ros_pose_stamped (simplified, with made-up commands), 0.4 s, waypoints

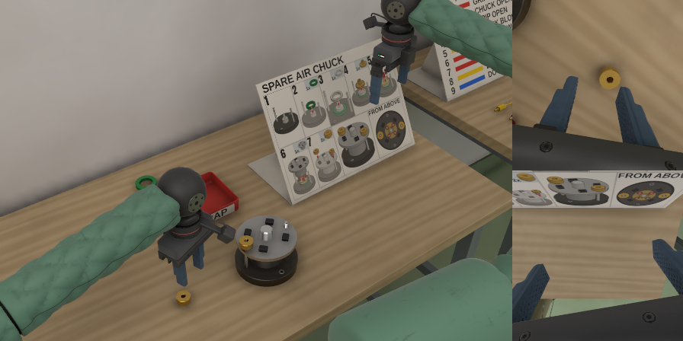R 531 -680 245, 0 0 -100, 0 -100 0, 110. L 585 -80 81, 0 0 -100, -15 99 0, 42. Camera -41 418 986, 52 -57 -64, -75 -67 -1
right_pose: {position: {x: 0.5313, y: -0.6804, z: 0.2450}, orientation: {x: -1.000, y: 0.000, z: 0.001, w: 0.001}}
right_gripper: {position: 0.1100}
left_pose: {position: {x: 0.5847, y: -0.0803, z: 0.0814}, orientation: {x: -0.073, y: 0.997, z: 0.000, w: 0.000}}
left_gripper: {position: 0.0416}

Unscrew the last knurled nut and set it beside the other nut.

right_pose: {position: {x: 0.5322, y: -0.6805, z: 0.2444}, orientation: {x: -1.000, y: 0.000, z: 0.001, w: 0.000}}
left_pose: {position: {x: 0.5662, y: -0.1400, z: 0.1211}, orientation: {x: 0.323, y: 0.946, z: 0.001, w: -0.001}}
